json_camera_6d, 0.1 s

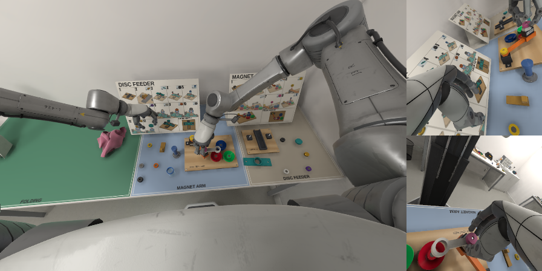R 7 61 641, -1 53 85, -58 69 -44, 28, tips 15 29 135, 26 73 136, 7 72 135, -11 43 71. L -282 -56 701, 0 54 84, -81 49 -31, 41, tips 14 -22 134, 25 -79 136, 7 -80 135, -11 -43 71. Base. Head -5 57. Camera 692, 0 -54 -84
{"right": {"position": [0.007, 0.061, 0.641], "rotation": [0.814, 0.496, -0.302, -0.580, 0.685, -0.440], "gripper": 0.028, "thumb": [0.015, 0.029, 0.135], "index": [0.026, 0.073, 0.136], "middle": [0.007, 0.072, 0.135], "ring": [-0.011, 0.043, 0.071]}, "left": {"position": [-0.282, -0.056, 0.701], "rotation": [0.582, 0.683, -0.442, -0.813, 0.491, -0.312], "gripper": 0.041, "thumb": [0.014, -0.022, 0.134], "index": [0.025, -0.079, 0.136], "middle": [0.007, -0.080, 0.135], "ring": [-0.011, -0.043, 0.071]}, "base": [0.000, 0.000, 0.000], "head": [-0.088, 0.994]}

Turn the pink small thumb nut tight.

{"right": {"position": [0.006, 0.061, 0.640], "rotation": [0.863, 0.425, -0.274, -0.506, 0.725, -0.467], "gripper": 0.028, "thumb": [0.015, 0.028, 0.135], "index": [0.026, 0.073, 0.136], "middle": [0.007, 0.072, 0.135], "ring": [-0.011, 0.044, 0.071]}, "left": {"position": [-0.283, -0.056, 0.701], "rotation": [0.582, 0.683, -0.442, -0.813, 0.491, -0.311], "gripper": 0.041, "thumb": [0.014, -0.022, 0.134], "index": [0.025, -0.079, 0.136], "middle": [0.007, -0.080, 0.135], "ring": [-0.011, -0.043, 0.071]}, "base": [0.000, 0.000, 0.000], "head": [-0.087, 0.994]}
